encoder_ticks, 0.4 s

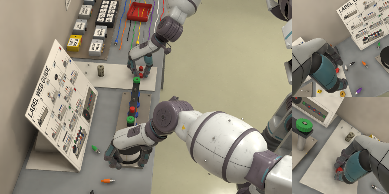R joints 97 60 -122 123 25 -56 93, 562 -242 888, -1 0 -100, 100 -1 -1, 11, tips 20 36 155, 34 67 156, 9 69 155. L joints 85 88 -84 129 55 -57 52, 534 404 1075, 0 -1 -100, -100 -1 0, 44, tips 21 -26 153, 30 -90 155, 6 -90 154. Torso joints 552. Base. Camera 438 1240 2088, 5 -74 -67, -100 -8 2
3155,2728,655,3448,2331,1410,3103,11,20,36,155,34,67,156,9,69,155,3012,3054,1097,3520,2676,1403,2641,44,21,-26,153,30,-90,155,6,-90,154,552,0,0,2048

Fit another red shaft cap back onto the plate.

3153,2729,657,3450,2323,1406,3106,0,23,63,147,32,58,151,9,62,150,3013,3054,1098,3520,2676,1402,2641,44,22,-25,153,30,-90,155,6,-90,154,552,0,0,2048
